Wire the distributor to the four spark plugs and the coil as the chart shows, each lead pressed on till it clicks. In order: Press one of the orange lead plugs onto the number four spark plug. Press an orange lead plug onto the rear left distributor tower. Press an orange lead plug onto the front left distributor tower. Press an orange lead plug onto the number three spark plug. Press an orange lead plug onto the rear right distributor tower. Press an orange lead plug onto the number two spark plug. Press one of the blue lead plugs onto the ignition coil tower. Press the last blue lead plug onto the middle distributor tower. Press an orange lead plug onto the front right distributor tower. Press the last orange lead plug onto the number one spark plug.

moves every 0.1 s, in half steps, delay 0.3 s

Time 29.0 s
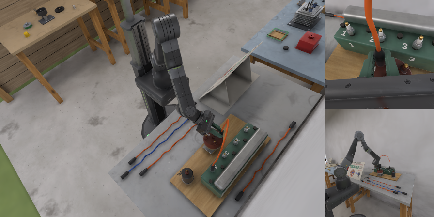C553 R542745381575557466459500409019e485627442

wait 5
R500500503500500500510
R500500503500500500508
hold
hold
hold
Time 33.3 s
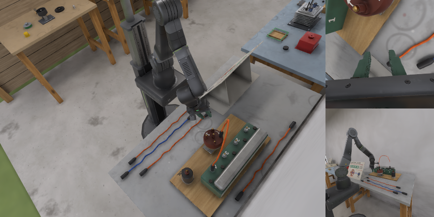C553 R526751414543590506410542515035e488618460

R495518526529524505500
R497518528528524503500
R495518529529524502500
R497516528530524503500
R497516528530524503500
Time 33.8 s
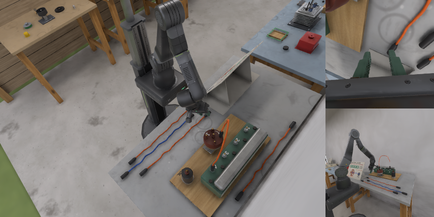C553 R525755421543588519415532542035e490621455

R497518528528524503500
R497520528528522503500
R501524526529522502500
R503526520526522502500
R505526516523518503500
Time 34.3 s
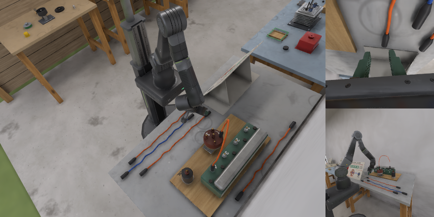C553 R524760429547581534429513569035e492625447

R504522511516512502500
R504518505509508502500
R502510504
hold
hold
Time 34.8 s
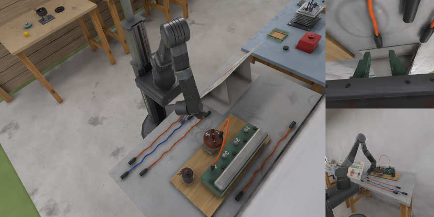C553 R525766432550577540438500579035e494632438

hold
R506510505
R512522507500498500500
R518532509
R520536513500496500500
R518534513
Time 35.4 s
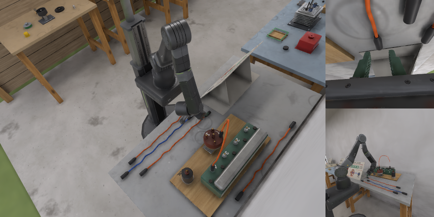C553 R527768433550577540438500578035e496633437

R513530512500496500500
R510522510
R507514508
R502508504
hold
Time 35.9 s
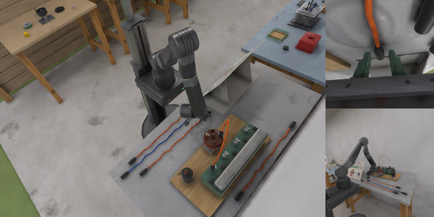C553 R531777436549577542436499576035e502640432

R500500500
R500500500500500500465
hold
hold
hold
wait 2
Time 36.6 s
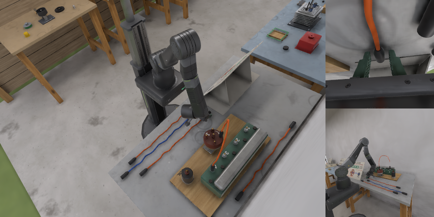C553 R532778436549577542436499576035e503641431

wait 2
R500492500498498499500
R500484500496498499500
R498474499491496498500
R496468495487492498500
R493464490480488497500
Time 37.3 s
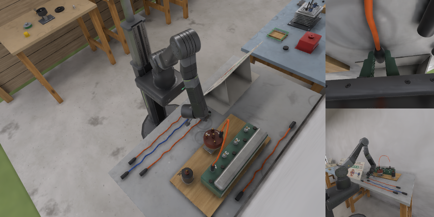C553 R532776436549577542435500576019e502639433

R492464484472484497500
R491468478468482496500
R490472477468482496500
R489474474468482496500
R489472474468482496500
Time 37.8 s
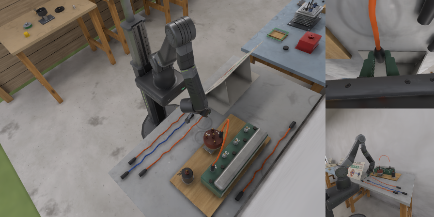C553 R530767433547582532428516567019e497629444

R489472474468482496500
R489472474466482495500
R489472474465482496500
R491472476467482497500
R491472476468482496500
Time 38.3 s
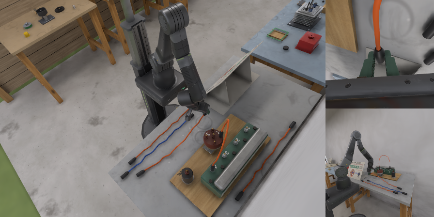C553 R527760426547587514419537545019e491621455

R491470476466482495500
R490468477466482495500
R490468480468482496500
R490468480468482496500
R491468478468482496500
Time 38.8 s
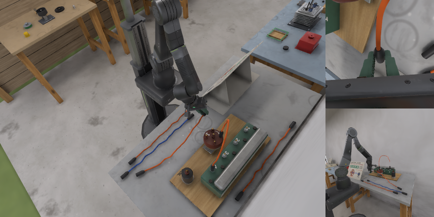C553 R525750418551586493415551514019e485616464

R493472477468482496500
R497476475468482496500
R501482473468482496500
R504488468467484497500
R509496464468486506500
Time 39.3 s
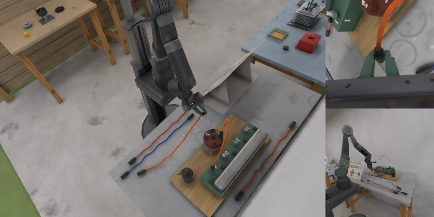C553 R523743413556580478417554486019e479614470

R512500464468486513500
R512498464468486516500
R511494466468488516500
R512486471468488516500
R513480472468488516500
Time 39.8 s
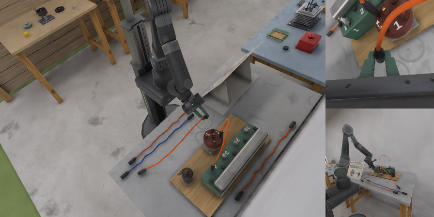C553 R525741403557574464419542459019e480614468

R515480474468488516500
R515486474469488514500
R515494476473490512500
R513500480480492510500
R509506484487494508500
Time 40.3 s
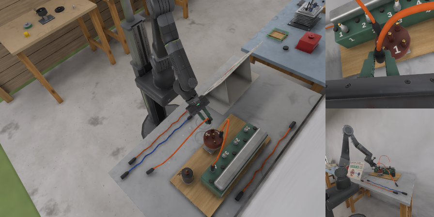C553 R529736394551568447421512439019e481614468

R507508490492496504500
R504506495
R501502498497498500500
hold
hold
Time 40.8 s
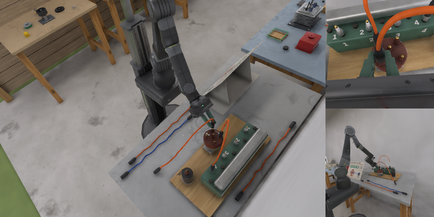C553 R531737391549565442424500435019e482616464

hold
R499508502501500498500
R499516502
R500522500
R502526501
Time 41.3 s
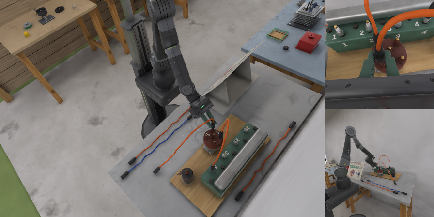C553 R531738391550564442424500435019e482616462

R500526500
R498524499
R503528500
R501526498
R502524497
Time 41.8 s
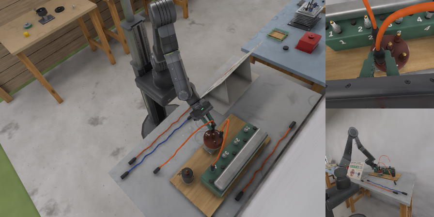C553 R531743390550564442424500435019e482620455

R501516498
R500508500
R499500502
R498498503
hold
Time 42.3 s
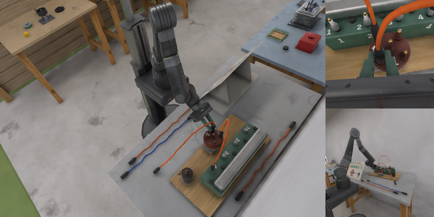C553 R531745390551563441424500435019e482621452

R499498502500502500500
hold
hold
R499498502500500500510
R499498502500500500508
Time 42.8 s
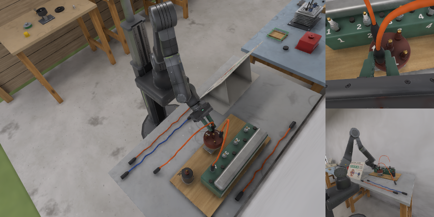C553 R531745390550564442424501435019e483620453

hold
hold
hold
hold
hold
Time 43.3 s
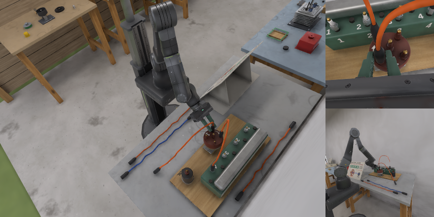C553 R531745390550564442424501435029e482620454

hold
hold
hold
R502502501
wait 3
R496496505
R493488510
R484480515499498502500
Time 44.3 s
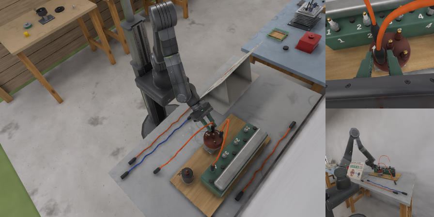C553 R531745390550564442424501435027e483620454

R473478519499496504500
R455480523500492507500
R439488524500486510508
R423500522499482514500
R414512518500478517500
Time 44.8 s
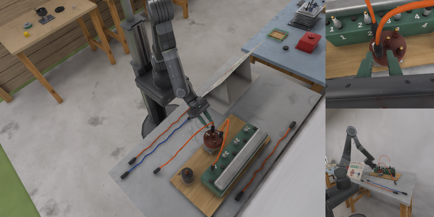C553 R525740395550565443426498433027e479616463

R408516508500476520500
R407518497500476520500
R409518484500476520500
R412518471500476520500
R416518459500476520500
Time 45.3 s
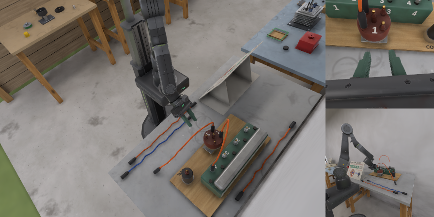C553 R502742398551573453443488419035e471614466

R419518448500478520500
R426520439499478522500
R434522432497480523500
R437524427496482525500
R440526424494484528500
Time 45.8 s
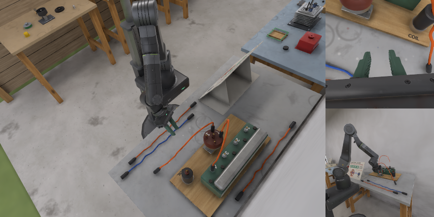C553 R479747386546581464466479408035e465618455

R439526421494486528500
R441524423494488528500
R444528428494488528500
R453532437492486527500
R466534452493488525500
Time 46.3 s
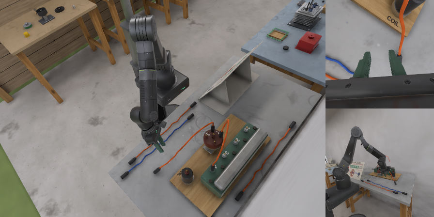C553 R462753366530589467486469406035e462627440

R478532466494490521500
R490528480495494516500
R498520493497496510500
R503510500
hold
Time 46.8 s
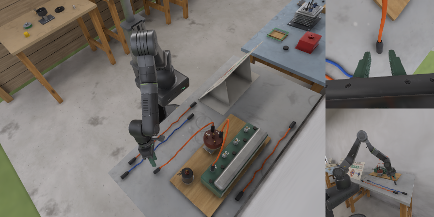C553 R453761353515592465503464407035e463634430

R499502502499500502500
hold
R502500501
R502502501
R502512497500504497500
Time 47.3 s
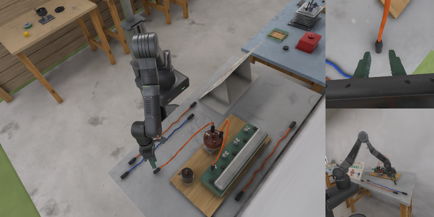C553 R453763353513592464505463407035e464635429

R502524494501508496500
R503534490502512494500
R505540486502514494500
R504538488502512494500
R504532491502510494500
R502522494501508496500
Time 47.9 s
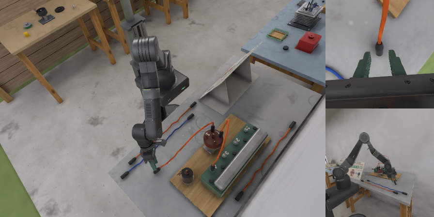C553 R454768351514592464497464407035e464640423

R504516495
hold
hold
R500500503500500500465
hold
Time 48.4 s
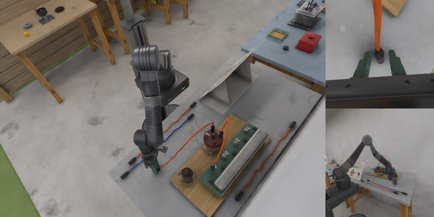C553 R455775349515592464489466407035e463644419

hold
hold
hold
hold
hold
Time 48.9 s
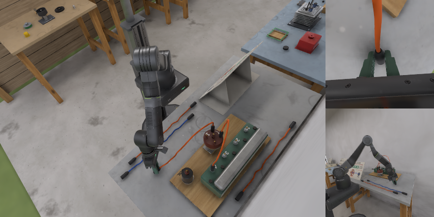C553 R455775349515592464489466407019e463644419

R500492500
R502482501500500497500
R510470503499502494500
R521460506502502491500
R537450508504504485500
R554442508503504482500
R570440510504504481500
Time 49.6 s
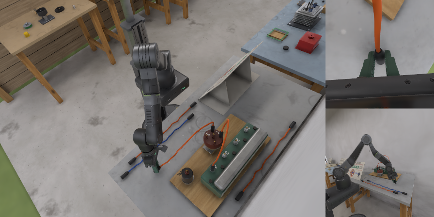C553 R458768349519592465486467407019e464640423

R580444513504506478500
R586450512504506478500
R590454510504504478500
R594460506504504478500
R595468507504506478500
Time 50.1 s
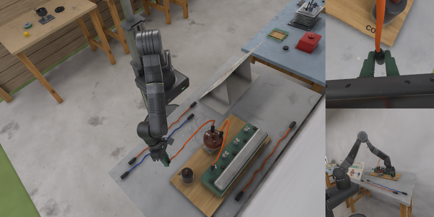C553 R476754352532588466476473407019e469632432

R598472506503506480500
R598476509503504480500
R600478510504504478500
R600476510504504478500
R597472511504504478500
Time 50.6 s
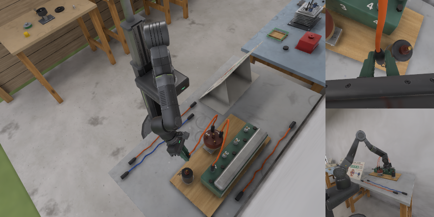C553 R503745353547582467467482407019e477629437

R596470510504504478500
R591472509504504478500
R585476507503502480500
R569486502502502481500
R551496499501502486500
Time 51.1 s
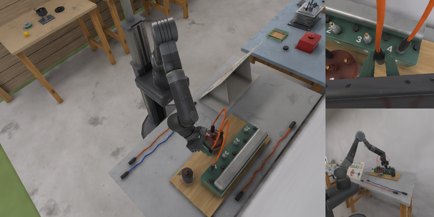C553 R529738356562572468460494408019e484628440

R533504500502502491500
R518508499502502494500
hold
R500502500498500499500
hold
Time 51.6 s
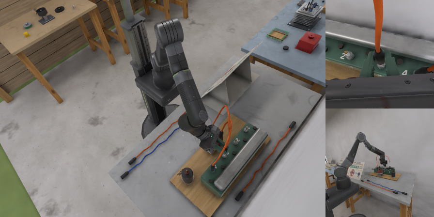C553 R542737355569565468458500409019e488630438

hold
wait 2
R499508502
R499514502500500497500
R499522502
R499526502
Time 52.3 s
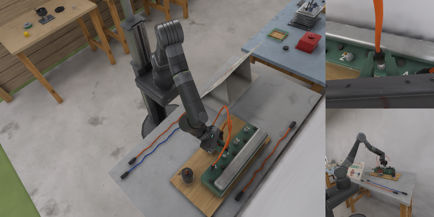C553 R542738355569564468458500409019e488631437

R502526501
R502524501
R504528498
R506526499
R506524499
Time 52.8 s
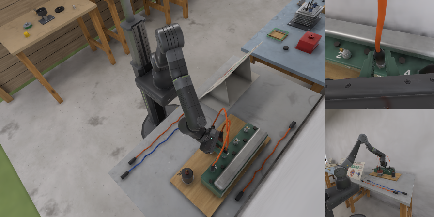C553 R542744355570564468458500409019e488634433

hold
R503508500
R502500501
R502498501
hold
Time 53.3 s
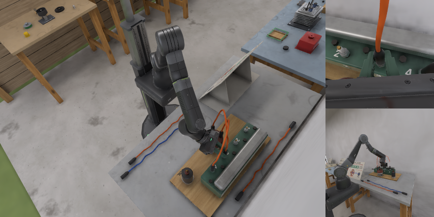C553 R542745355571563468458500409019e488635432

hold
R502498501500500500510
R502498501500500500508
hold
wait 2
R499500502
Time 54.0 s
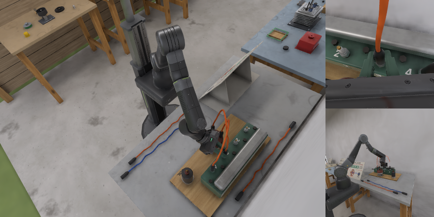C553 R542745355570564468458500409019e488634433

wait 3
R495494504
R490488507
R480480513500498503500
R473476519500498507500
R463474529498498513500
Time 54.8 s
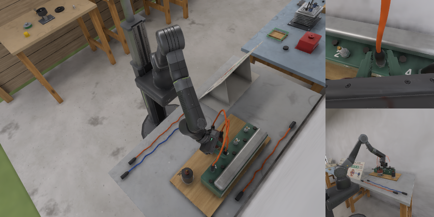C553 R541744356570564468458500409027e488633434

R454480541498496519508
R447488550499494527500
R444496558499494534500
R443498562498494536500
R440500560499494537500
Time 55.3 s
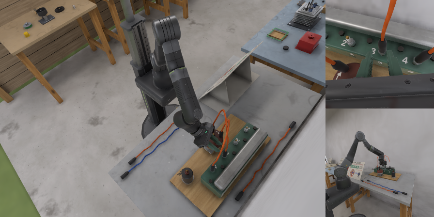C553 R532738363563571469461495408028e484625445

R436504555499492537500
R431508548499492537500
R425512536499494537500
R422516526498494539500
R417520517498492539500
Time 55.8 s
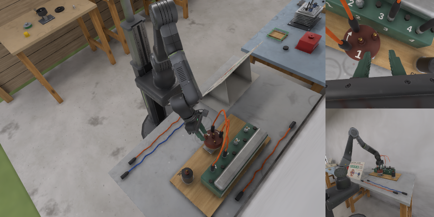C553 R515738379538588472471482406035e483618459

R413520512499492537500
R412520511498494536500
R412520511497494538500
R412520511498494539500
R413518509499492537500
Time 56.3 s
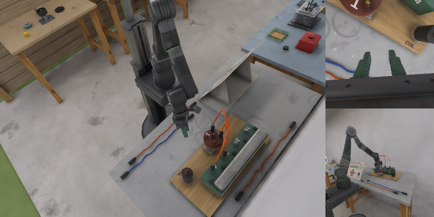C553 R493742384508596472486474405035e481617461

R414518508499488534500
R415518506499486532500
R417520500501480528500
R419520494502474527500
R424522485502472524500
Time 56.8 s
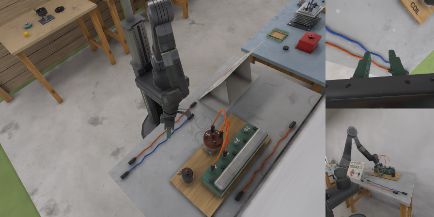C553 R469747387479593471504471404035e479618456

R427522477503470522500
R426524472503470522500
R427524467503470522500
R427524467503472522500
R430522467503472522500
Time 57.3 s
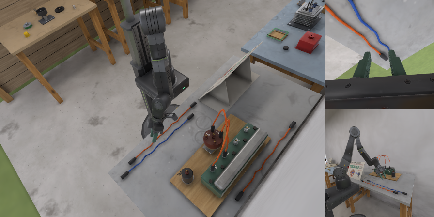C553 R448753383466588466534477409035e468623445

R436526469503470522500
R442530471503470522500
R454530475503474520500
R467528480502478517500
R481522488500484513500
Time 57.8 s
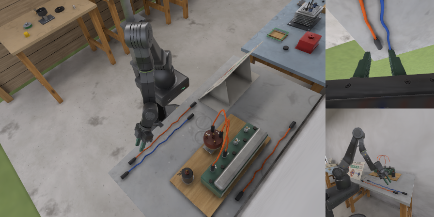C553 R427761373458580458563493423035e453631435

R492516494500490507500
R500508497
hold
hold
hold
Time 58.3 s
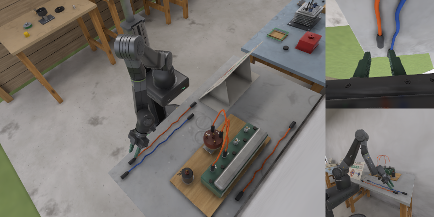C553 R422766370456577453573500431035e446636430

hold
R498512496
R493524490
R488532486500502500500
R488536486500504500500
R488534486
